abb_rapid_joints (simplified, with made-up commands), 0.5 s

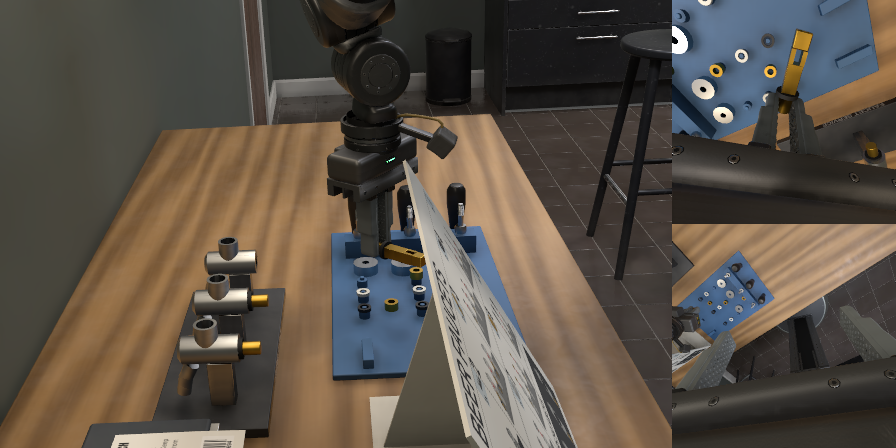R joints 149 -9 -131 96 -29 53 -157, 456 20 511, 0 0 -100, 0 -100 0, 110. L joints 80 57 -114 114 -62 -18 -55, 393 382 106, 0 0 -100, 31 95 0, 13. Torso joints 909. Camera 67 1291 552, 35 -85 -40, -93 -36 -5
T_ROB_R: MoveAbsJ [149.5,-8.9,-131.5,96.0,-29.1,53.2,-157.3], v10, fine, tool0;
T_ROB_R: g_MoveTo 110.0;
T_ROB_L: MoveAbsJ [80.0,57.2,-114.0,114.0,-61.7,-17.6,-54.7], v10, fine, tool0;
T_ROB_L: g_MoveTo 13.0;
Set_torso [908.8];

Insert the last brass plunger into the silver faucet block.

T_ROB_R: MoveAbsJ [149.4,-8.9,-131.5,96.1,-29.1,53.0,-157.2], v10, fine, tool0;
T_ROB_L: MoveAbsJ [76.9,57.9,-109.5,114.0,-64.0,-18.6,10.2], v40, fine, tool0;
T_ROB_L: g_MoveTo 0.0;
